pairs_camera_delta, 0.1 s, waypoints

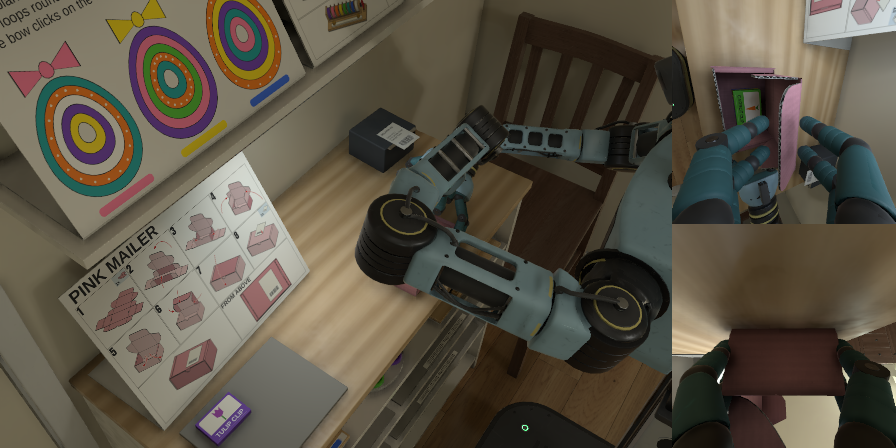R 201 8 1400, -46 88 -4, 82 42 -39, 101, tips 19 -59 133, 19 58 133, -19 59 132, -19 -61 132. L 149 -53 1249, -37 42 83, -74 -67 1, 31, tips 19 24 131, 19 -23 131, -19 -24 131, -19 23 131. Base. Camera 1066, -1 -68 -73

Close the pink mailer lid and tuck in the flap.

R: position x=+0 y=+3 z=+1 rotation rx=-0.3 ry=+0.3 rz=+0.4 grip=-14 thumb thumb_x=+0 thumb_y=+36 thumb_z=+3 index index_x=-1 index_y=-55 index_z=-3 middle middle_x=-1 middle_y=-38 middle_z=+2 ring ring_x=-1 ring_y=+35 ring_z=+4 | L: position x=+1 y=-22 z=-24 rotation rx=-7.3 ry=+7.6 rz=-7.1 grip=+9 thumb thumb_x=+0 thumb_y=+4 thumb_z=+0 index index_x=+0 index_y=-4 index_z=+0 middle middle_x=+0 middle_y=-4 middle_z=+0 ring ring_x=+0 ring_y=+5 ring_z=+0 | base forward=+0 left=+0 turn_left=+0.0
